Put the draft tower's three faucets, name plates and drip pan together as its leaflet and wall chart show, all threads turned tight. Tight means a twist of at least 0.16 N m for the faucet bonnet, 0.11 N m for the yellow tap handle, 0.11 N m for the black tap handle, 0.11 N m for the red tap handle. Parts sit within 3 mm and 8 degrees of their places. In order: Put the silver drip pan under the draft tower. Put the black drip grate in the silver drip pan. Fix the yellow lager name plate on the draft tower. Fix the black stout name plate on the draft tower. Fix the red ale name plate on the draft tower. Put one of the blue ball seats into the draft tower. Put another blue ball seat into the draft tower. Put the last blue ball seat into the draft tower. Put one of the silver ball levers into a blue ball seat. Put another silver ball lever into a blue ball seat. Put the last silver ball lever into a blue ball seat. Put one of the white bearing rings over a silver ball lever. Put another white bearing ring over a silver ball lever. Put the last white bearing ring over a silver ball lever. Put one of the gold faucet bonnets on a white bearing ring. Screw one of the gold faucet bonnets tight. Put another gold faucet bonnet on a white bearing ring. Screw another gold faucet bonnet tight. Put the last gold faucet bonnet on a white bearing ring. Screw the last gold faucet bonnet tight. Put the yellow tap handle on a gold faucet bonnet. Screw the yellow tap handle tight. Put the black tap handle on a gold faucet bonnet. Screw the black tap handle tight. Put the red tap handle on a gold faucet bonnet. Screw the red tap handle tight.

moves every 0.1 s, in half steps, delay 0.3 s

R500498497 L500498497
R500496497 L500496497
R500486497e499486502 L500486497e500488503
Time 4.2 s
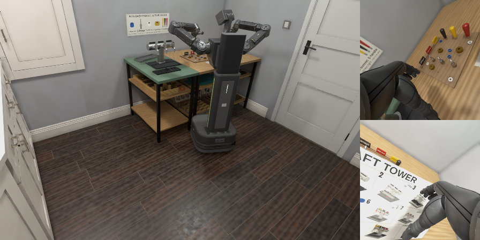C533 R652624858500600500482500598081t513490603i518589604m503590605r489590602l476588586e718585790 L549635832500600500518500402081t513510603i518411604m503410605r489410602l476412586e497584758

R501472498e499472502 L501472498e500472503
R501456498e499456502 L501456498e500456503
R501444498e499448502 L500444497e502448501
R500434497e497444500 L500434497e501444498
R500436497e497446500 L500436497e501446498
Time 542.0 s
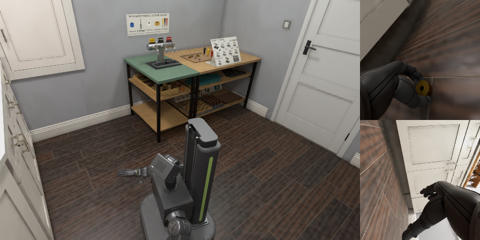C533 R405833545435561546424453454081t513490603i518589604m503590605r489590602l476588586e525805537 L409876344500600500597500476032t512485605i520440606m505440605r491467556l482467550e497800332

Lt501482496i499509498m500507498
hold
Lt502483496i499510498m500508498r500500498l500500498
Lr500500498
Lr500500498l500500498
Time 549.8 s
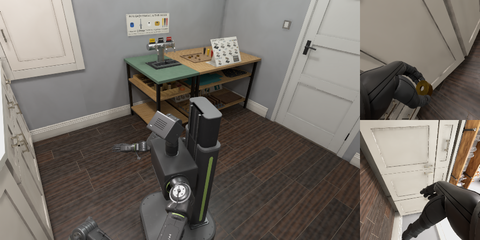C533 R405767545435561546424453454081t513490603i518589604m503590605r489590602l476588586e525741538 L402740353500600500598500518029t513483604i521441606m506441605r492464547l481465543e491711323

R501446501e500446500 L500446500t500483496e499448501
R501444501e500446500 L501444501e500446500
R500448500e499448499 L503446500e500446500
R500446500e500446500 L503444500e500444500
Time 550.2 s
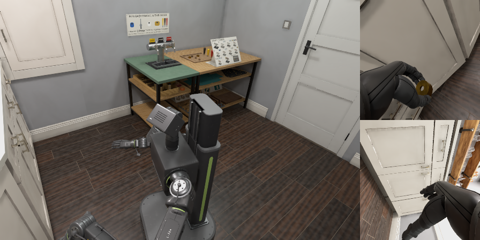C533 R405758545435561546424453454081t513490603i518589604m503590605r489590602l476588586e525732537 L402731353500600500598500518029t513483604i521441606m506441605r492464547l481465543e491702323

R500446500e500446500 L503444500e500444500
R501444501e500444500 L501442501e499444501
R501444501e500444500 L501442501e499444501
R503446500e501446499 L501446501e499446501
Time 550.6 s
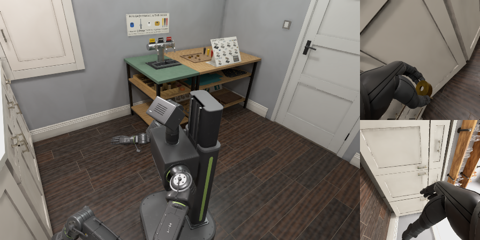C533 R405749545435561546424453454081t513490603i518589604m503590605r489590602l476588586e525723537 L402722353500600500598500518029t512483604i521442606m506441605r492464547l481465543e491693323

R503452500e500450497 L500452500e500448500
R501458499e500454494 L500458500t503483496e500452500
R500466500e499464496 L501466499e500460500
R501476501e500474497 L503474500e500472500
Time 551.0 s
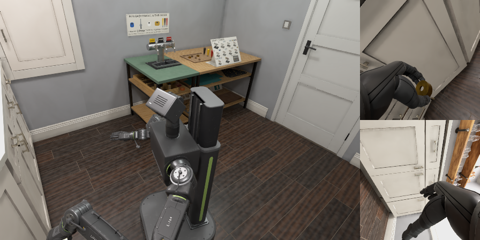C533 R405739545435561546424453454081t513490603i518589604m503590605r489590602l476588586e525712537 L402712353500600500598500518029t512483604i521442606m506441605r492464547l481465543e491681323

R501484501e500484500 L503484500
hold
L501494501
hold
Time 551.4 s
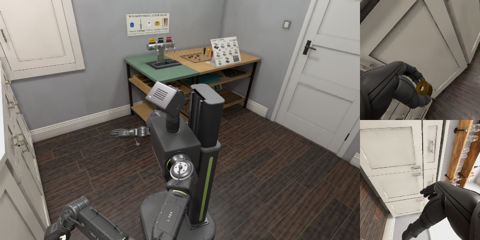C533 R405735545435561546424453455081t513490603i518589604m503590605r489590602l476588586e525707537 L402707353500600500598500518029t513483604i521441606m506441605r492464547l481465543e492676323

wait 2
R501492501 L501492501
R501486501e500488500 L501484501e499488501
R500478500e500478500 L501476501e499478501
R500470500e500468497 L501466499e500468500
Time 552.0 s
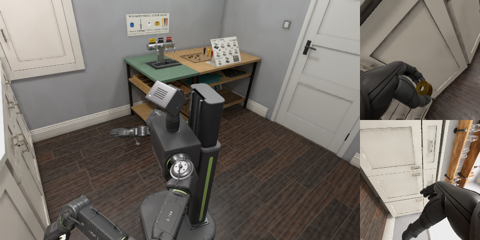C533 R405734545435561546424453454081t513490603i518589604m503590605r489590602l476588586e525706537 L402707353500600500598500518029t513483604i521441606m506441605r492464547l481465543e492675323

R501462499e500462497 L501460499e500460500
R503452500e501454499 L503452500e500452500
R503444500e501448501 L501444501e497448500
R501438501e500442506 L501436501e497446500
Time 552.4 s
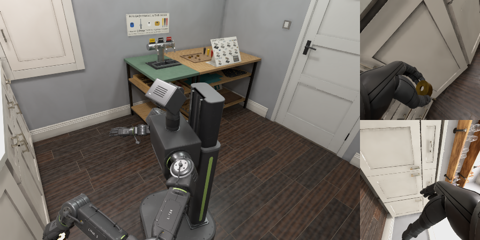C533 R405731545435561546424453454081t513490603i518589604m503590605r490590602l476588586e524703537 L402703353500600500598500518029t513483604i521441606m506441605r492464547l481465543e492672324

R501436501e500442506 L501436501e497444500
R501440501e500444503 L501438501e497444500
R501444501e500446500 L503444500e500446500
R500444500e500446500 L503442500e500446500
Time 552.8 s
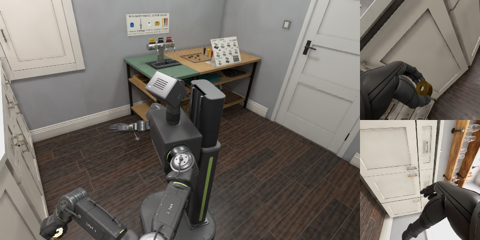C533 R405722544435561546424453454081t513490603i518589604m503590605r489590602l476588586e525695537 L402695353500600500598500518029t513483604i521441606m506441605r492464547l481465543e491664323

R500444500e500446500 L503444500e500446500
R501444501e500446500 L501444501e499446501
R503444500e500446500 L501444501e497446500
R503446500e500448500 L501446501e499446501
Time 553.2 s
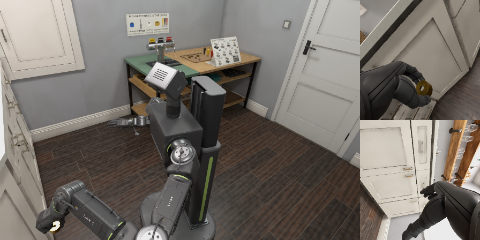C533 R405712545435561546424453454081t513490603i518589604m503590605r489590602l476588586e525685538 L402685353500600500598500518029t513483604i521441606m506441605r492464547l481465543e491655323

R503448500e500450500 L503448500e500448500
R501450501e500450500 L501448499e500450500
R501450501e499450499 L500448500e499450501
R500446500e500448500 L501444501e499448501
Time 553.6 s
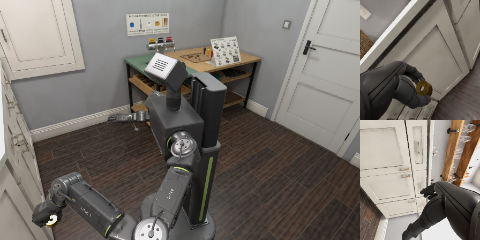C533 R405703545435561546424453454081t513490603i518589604m503590605r489590602l476588586e525676538 L402676353500600500598500518029t513483604i521441606m506441605r492464547l481465543e491646323

R500446500e500448500 L501446501e499446501
R503448500e500448500 L503446500e500446500
R503448500e500448500 L503448500e500448500
R503448500e500448500 L503448500e500448500
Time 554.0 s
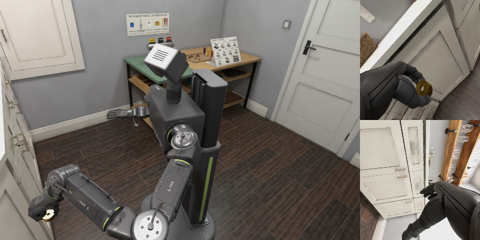C533 R405694545435561546424453454081t513490603i518589604m503590605r489590602l476588586e525668538 L402667353500600500598500518029t513483604i521441606m506441605r492464547l481465543e491637323

R501448501e500448500 L501446501e499448501
R501450501e499450499 L501448501e499448501
R501446501e500448500 L501444501e499448501
R501446501e500448500 L501446501e499448501
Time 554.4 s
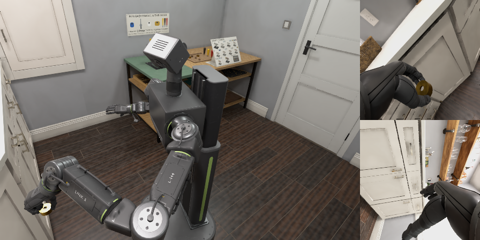C533 R405685544435561546424453455081t513490603i518589604m503590605r489590602l476588586e525659538 L402658353500600500598500518029t513483604i521441606m506441605r492464547l481465543e491628323

R501446501e500448500 L503446500e500448500
R503446500e500448500 L503444500e500446500
R503448500e500448500 L503446500e500448500
R503450500e500450500 L501448501e499448501
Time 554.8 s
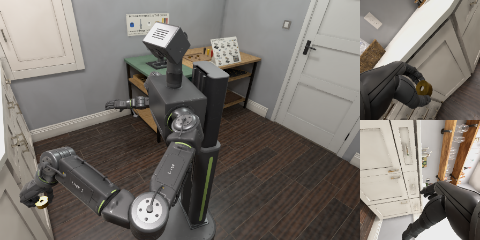C533 R405676545435561546424453454081t513490603i518589604m503590605r489590602l476588586e525650538 L402649353500600500598500518029t513483604i521441606m506441605r492464547l481465543e491619323

R501452501e499452499 L501452501e499452501
R500450500e499452499 L501450501e499450501
R501448501e499450499 L503448500e500448500
R503446500e500446500 L503444500e500446500
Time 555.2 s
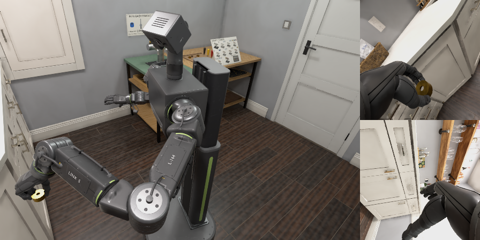C533 R405668545435561546424453454081t513490603i518589604m503590605r489590602l476588586e525641538 L402641353500600500598500518029t513483604i521441606m506441605r492464547l481465543e491610323

R503444500e500446500 L503442500e500446500
R503444500e500446500 L501442501e499446501
R501446501e500448500 L501446501e499446501
R501448501e500448500 L501446501e499448501
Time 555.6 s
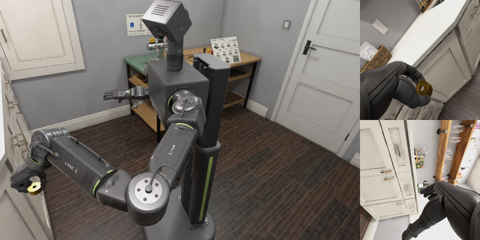C533 R405659545435561546424453454081t513490603i518589604m503590605r489590602l476588586e525633537 L402632353500600500598500518029t513483604i521441606m506441605r492464547l481465543e491602323

R501446501e499448501 L503446500e500448500
R501448501e500448500 L503446500e500448500
R501450501e499448499 L504448501e500448500
R503456500e499450496 L503454503e500448500
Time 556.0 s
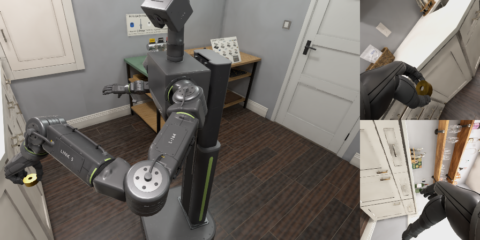C533 R405650545435561546424453454081t513490603i518589604m503590605r489590602l476588586e525624537 L402623353500600500598500518029t513483604i521441606m506441605r492464547l481465543e491593323

R503462500e500456494 L501462501e500454500
R503470500e499468496 L503470500e500466500
R501478501e500478497 L503478500e500478500
L503486500
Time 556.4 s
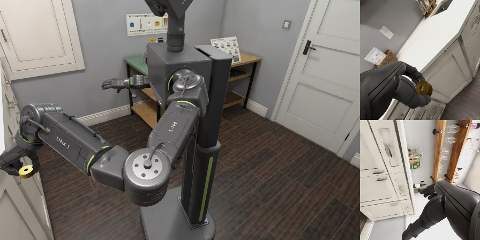C533 R405641544435561545424453454081t513490603i518589604m503590605r489590602l476588586e525613537 L402614353500600500598500518029t513483604i521441606m506441605r492464547l481465543e492582324

hold
Lt503483496m499508497
hold
hold
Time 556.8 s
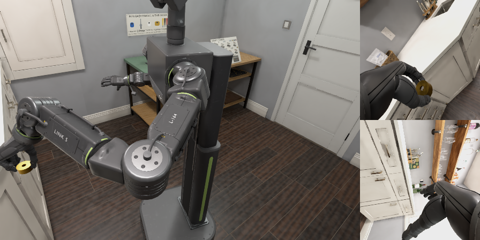C533 R405638545435561546424453454081t513490603i518589604m503590605r489590602l476588586e525610537 L402611353500600500598500518029t513483604i521441606m506441605r492464547l481465543e492579324

R503502500
R507532499496502493500
R514590492487504482500
R531668477479504465500
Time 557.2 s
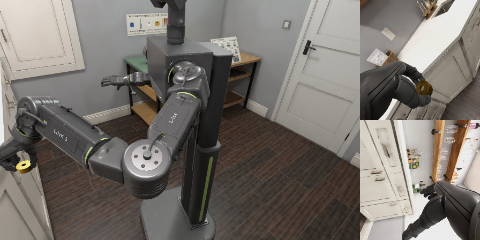C533 R405638545435561546424453454081t513490603i518589604m503590605r489590602l476588586e525610537 L402611353500600500598500518029t514483605i520441606m505441605r492464547l481465543e492579324

R555742451472504449500
R589792414468500436500
R625808376468494428500
R654790352472488424500 Lt500483496m500506498
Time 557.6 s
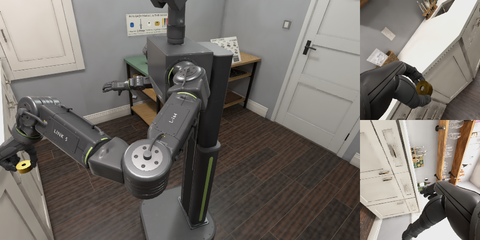C533 R407651543442569543419458458081t513490603i518589604m503590605r489590602l476588586e523613535 L402611353500600500598500518029t514483605i520441606m505441605r492464547l481465543e492579324

R667746350477482426500
R657688372485482439500
R623626408489484455500
R578568448493490473500
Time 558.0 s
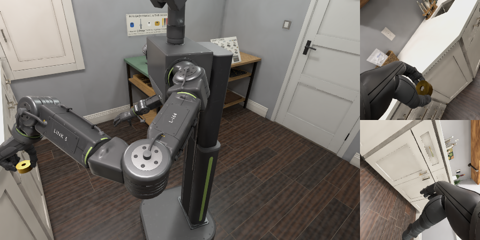C533 R430708521477594526409489461081t513490603i518589604m503590605r489590602l476588586e517623526 L402610353500600500598500518029t513483604i520441606m505441605r492464547l481465543e492579323

R537528480497494486500
R511508494
hold
hold
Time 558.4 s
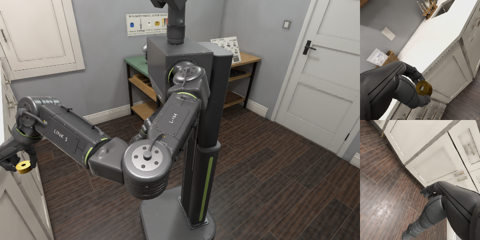C533 R450729506499598520412509454081t513490603i518589604m503590605r489590602l476588586e514626524 L402610353500600500598500518029t512483604i520441606m505441605r492464547l481465543e492579323

hold
R501498501
hold
R500498503
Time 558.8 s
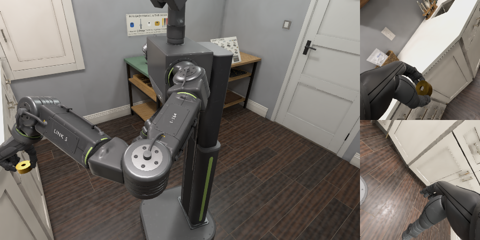C533 R450730506500598520412510453081t513490603i518589604m503590605r489590602l476588586e514627524 L402611353500600500598500518029t512483604i520441606m505441605r492464547l481465543e492579324

R500498503
hold
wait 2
E509501
E531506
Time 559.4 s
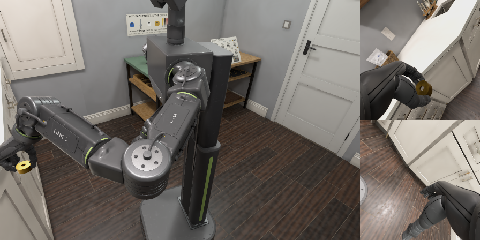C533 R450730506500598520412510453081t513490603i518589604m503590605r489590602l476588586e514626524 L402611353500600500598500518029t512483604i520441606m505441605r492464547l481465543e492579323

E559511
E579514
E577514
E554510
hold
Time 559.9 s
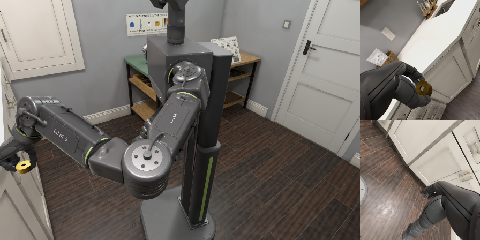C533 R450730506500598520412510453081t513490603i518589604m503590605r489590602l476588586e514626524 L402610353500600500598500518029t512483604i520441606m505441605r492464547l481465543e492579323

hold
hold
hold
hold
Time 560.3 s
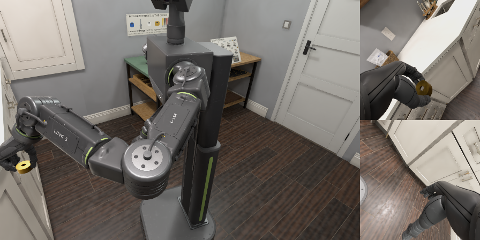C533 R450730506500598520412510453081t513490603i518589604m503590605r489590602l476588586e514626524 L402610353500600500598500518029t512483604i520441606m505441605r492464547l481465543e492579323

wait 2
B498497498
B495492494
L502496506 B490485489
B486478484
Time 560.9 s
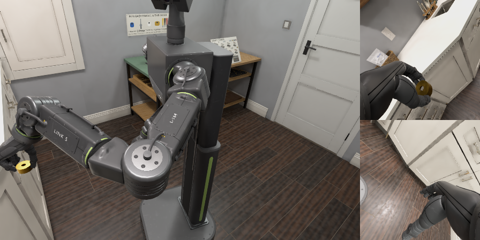C533 R451729506500598520412510453081t513490603i518589604m503590605r489590602l476588586e514626525 L402611353500600500598500518029t512483604i520441606m505441605r492464547l481465543e492579324

B482472479
B479467474
B475462470
B472457467
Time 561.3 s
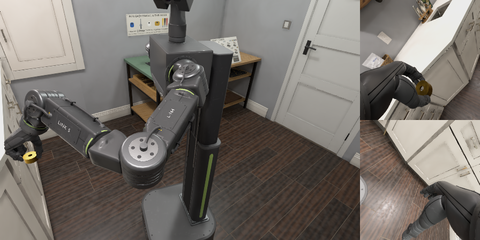C533 R454729517501598520411510456081t513490603i518589604m503590605r490590602l476588586e518626531 L400611365500600500599500515029t512483604i520441606m505441605r492464547l481465543e489579331

B469452464
B466448461
B464445458
B462443456
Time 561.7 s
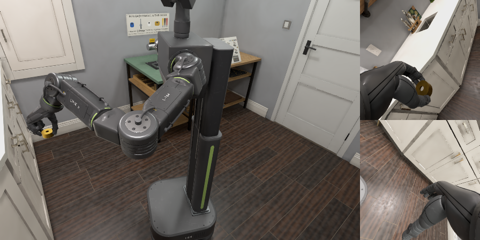C533 R468729546503598520406510466081t513490603i518589604m503590605r489590602l476588586e533626555 L397611401500600500600500504029t512483604i520441606m505441605r492464547l481465543e482579360

B461442455
B460441454
B459440454
B460440454
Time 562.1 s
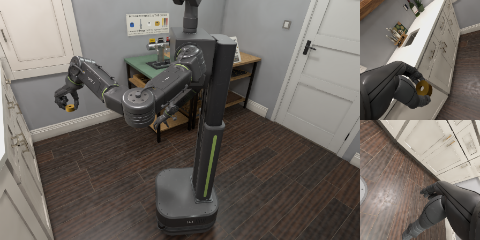C533 R488730580506598519403510479081t513490603i518589604m503590605r489590602l476588586e554626580 L399610446500600500600500491029t512483604i520441606m505441605r492464547l481465543e478579393

B461442455
B462444456
B463446458
L503498497500500500500 B466449460
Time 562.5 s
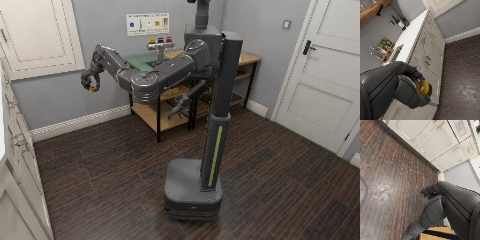C533 R511730609508598518401510491081t513490603i518589604m503590605r489590602l476588586e573626598 L407610486500600500598500479029t512483604i520441606m505441605r492464547l481465543e478579420

B469452463
B472456467
L500500497 B475461471
B478467475
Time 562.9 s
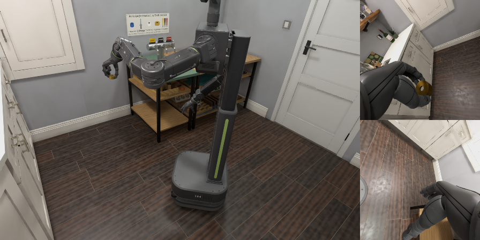C533 R538730635510598517401510503081t513490603i518589604m503590605r489590602l476588586e599626617 L419610526500600500594500467029t512483604i520441606m505441605r492464547l481465543e481579452

B482472479
B486478483
B491485488
B495492493
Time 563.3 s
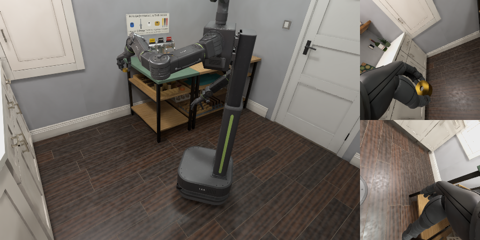C533 R558730651512598516401510511081t513490603i518589604m503590605r489590602l476588586e618626628 L430610553500600500591500459029t512483604i520441606m505441605r492464547l481465543e487579475

B499496496
B503494492
B509488481
B514480468
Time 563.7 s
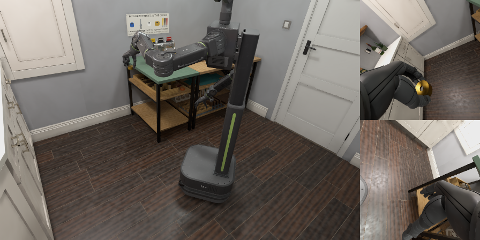C533 R565730656512598516402510515081t513490603i518589604m503590605r489590602l476588586e627626633 L435610562500600500590500456029t512483604i520441606m505441605r492464547l481465543e489579485

B519472457
B523465448
B526459440
B528454432
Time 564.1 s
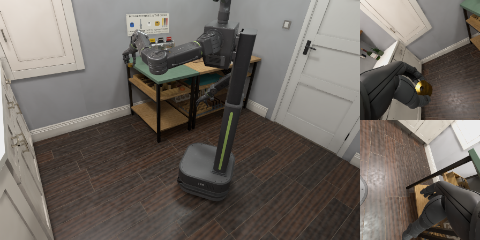C533 R569729664513598515403510522081t513490603i518589604m503590605r489590602l476588586e628626636 L432610578500600500587500450029t512483604i520441606m505441605r492464547l481465543e483579496

B530451427
B532449423
B533447421
B532447421
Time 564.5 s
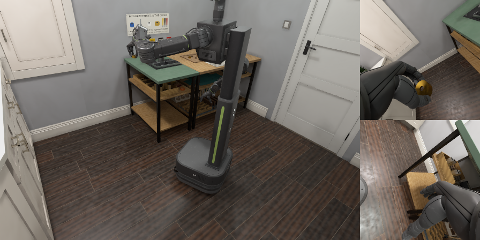C533 R581729686516598512409510539081t513490603i518589604m503590605r490590602l476588586e634626647 L430611628500600500576500435029t512483604i520441606m505441605r492464547l481465543e466579534

B531449424
Li498510497m501506498 B530452428
B528455433
B525460440
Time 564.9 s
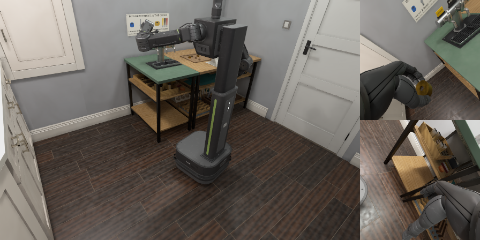C533 R601730710518598508420510560081t513490603i518589604m503590605r489590602l476588586e644626659 L442611689500600500558500419029t512483604i520441606m505441605r492464547l481465543e454579588

B522466449
B518473459
B513481470
B508488481
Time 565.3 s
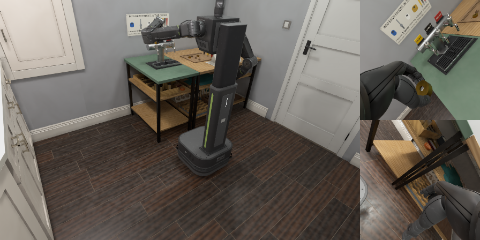C533 R622730725519598504433510574081t513490603i518589604m503590605r489590602l476588586e654626667 L462610735500600500542500409029t512483604i520442605m506441605r492464547l481465543e455579636

hold
hold
B500500500
B504500498
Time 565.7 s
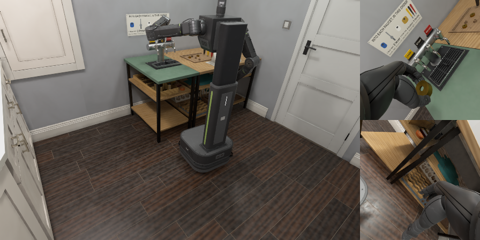C533 R632730730520598503439510579081t513490603i518589604m503590605r489590602l476588586e660626670 L473610753500600500534500406029t512483604i520442605m506441605r492464547l481465543e458579659

B515502496
B529504493
B541505489
B548506487
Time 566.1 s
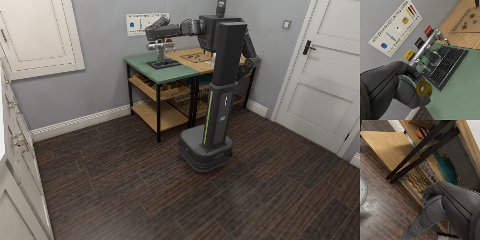C533 R631729730520598503440510579081t513490603i518589604m503590605r490590602l476588586e660626670 L472610753500600500534500406029t512483604i520442605m506441605r492464547l481465543e458579660

B551507486
B549507487
B542505489
B531504492
